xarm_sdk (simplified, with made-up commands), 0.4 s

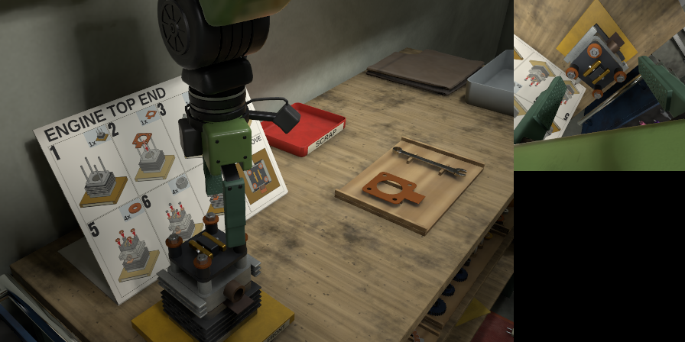R 552 96 225, 0 0 -100, -99 16 0, 103. Base. Camera 65 286 614, 76 -37 -54, -44 -90 -1
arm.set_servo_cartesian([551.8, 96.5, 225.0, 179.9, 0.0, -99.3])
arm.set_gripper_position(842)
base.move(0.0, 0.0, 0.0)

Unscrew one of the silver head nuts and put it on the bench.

arm.set_servo_cartesian([550.9, 79.4, 188.5, 179.9, 0.1, -99.8])
arm.set_gripper_position(324)
base.move(-0.1, 0.2, 0.0)
